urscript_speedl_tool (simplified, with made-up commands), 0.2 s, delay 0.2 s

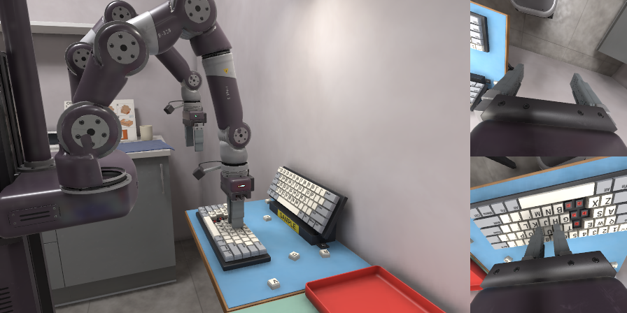R -5 326 696, 0 100 0, -32 0 95, 22. L -149 192 1032, 0 100 0, -44 0 90, 94. Base. Camera 369, 0 22 98, 100 2 0

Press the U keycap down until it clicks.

right: speedl(in_tool([0.001, 0.000, -0.006, 0.00, 0.00, 0.00]), a=5)
right: rq_move(234)
left: speedl(in_tool([0.000, 0.000, 0.000, 0.00, 0.00, 0.00]), a=5)
left: rq_move(0)
set_base([0.000, 0.000, 0.00])
